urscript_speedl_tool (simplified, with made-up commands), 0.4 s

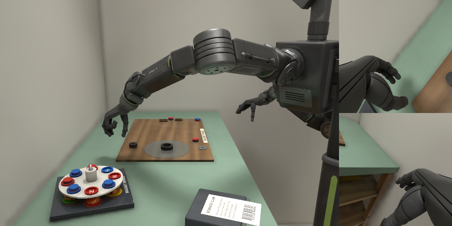R 388 417 1405, -35 93 -3, -58 -20 79, 81, tips 13 -10 103, 18 89 104, 3 90 105, -11 90 102, -24 88 86. L -184 334 923, -2 100 -1, 97 1 -26, 34, tips 12 -16 105, 20 -62 106, 5 -63 105, -8 -34 55, -17 -33 50. Base. Camera 430, 0 27 96, 100 1 0

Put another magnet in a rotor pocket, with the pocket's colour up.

right: speedl(in_tool([0.000, 0.000, 0.000, 0.00, 0.00, 0.00]), a=5)
right: rq_move(0)
right: set_thumb([0.000, 0.000, 0.000])
right: set_index([0.000, 0.000, 0.000])
right: set_middle([0.000, 0.000, 0.000])
right: set_ring([0.000, 0.000, 0.000])
right: set_little([0.000, 0.000, 0.000])
left: speedl(in_tool([0.236, 0.019, 0.010, 0.00, 0.01, 0.55]), a=5)
left: rq_move(148)
left: set_thumb([0.000, 0.000, 0.000])
left: set_index([0.000, 0.000, 0.000])
left: set_middle([0.000, 0.000, 0.000])
left: set_ring([0.000, 0.000, 0.000])
left: set_little([0.000, 0.000, 0.000])
set_base([0.000, 0.000, 0.000])
